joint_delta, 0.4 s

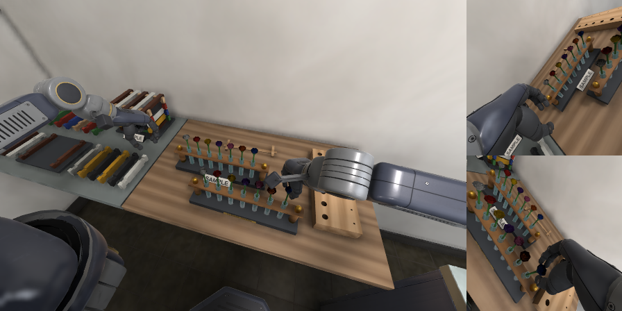R joints 35 93 -87 120 60 -79 68, 421 -54 193, -1 -5 -100, 94 34 -2, 24, tips 15 27 125, 24 66 126, 6 66 126, -10 40 65, -21 39 58. L joints 91 98 -87 94 113 -58 -26, 450 410 227, 0 0 -100, -91 43 0, 32, tips 14 -23 124, 24 -70 125, 6 -70 125, -10 -40 66, -22 -39 59. Torso joints 546. Base. Camera 110 23 627, 66 19 -73, 27 -96 0

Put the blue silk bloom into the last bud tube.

R496482472497469512509498t500502500i500499500m500500500r500500500l500500500 L500501501500501499500499t500500500i500500500m500500500r500500499l500500500 B500500500
